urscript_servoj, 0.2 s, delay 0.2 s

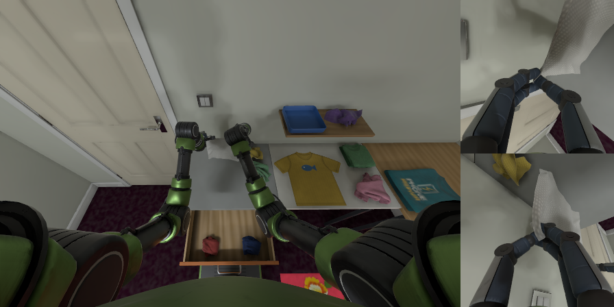R joints -24 20 97 -41 -75 -108, 672 -44 1081, 44 13 -89, -67 71 -23, 0, tips 0 3 142, 12 1 146, -12 -3 144. L joints -6 17 103 10 -108 16, 669 145 1080, 76 -6 -64, -64 -21 -74, 0, tips 0 2 145, 12 -4 148, -12 -1 146. Torso joints 743. Base. Head 0 55. Camera 107 0 1738, 57 0 -82, 0 -100 0
servoj([-0.4192, 0.3460, 1.6912, -0.7189, -1.3135, -1.8819]) # right
rq_move(255) # right
set_thumb([0.000, 0.003, 0.142]) # right
set_index([0.012, 0.001, 0.146]) # right
set_middle([-0.012, -0.003, 0.144]) # right
servoj([-0.1007, 0.3012, 1.7965, 0.1770, -1.8930, 0.2820]) # left
rq_move(255) # left
set_thumb([0.000, 0.002, 0.145]) # left
set_index([0.012, -0.004, 0.148]) # left
set_middle([-0.012, -0.001, 0.146]) # left
set_torso([0.743])
set_base([0.000, 0.000, 0.0000])
set_head([-0.0015, 0.9593])

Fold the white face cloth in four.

servoj([-0.4292, 0.2926, 1.6801, -0.7315, -1.2844, -1.8225]) # right
set_thumb([0.000, 0.025, 0.126]) # right
set_index([0.012, -0.022, 0.132]) # right
set_middle([-0.012, -0.021, 0.132]) # right
servoj([-0.1015, 0.2394, 1.7897, 0.1653, -1.8279, 0.2671]) # left
set_thumb([0.000, -0.028, 0.124]) # left
set_index([0.012, 0.024, 0.131]) # left
set_middle([-0.012, 0.020, 0.133]) # left
set_base([0.000, 0.000, 0.0001])
